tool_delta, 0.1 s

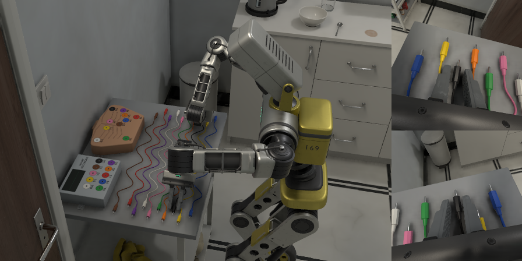R 42 1421 1748, 15 64 75, 98 0 -20, 20. L -60 1421 1240, -15 64 -75, -98 0 19, 20. Base. Camera 1436, 1 65 76, 100 -1 0

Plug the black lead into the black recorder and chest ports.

R498500502500500500501 L498500502500499500500 B500500500
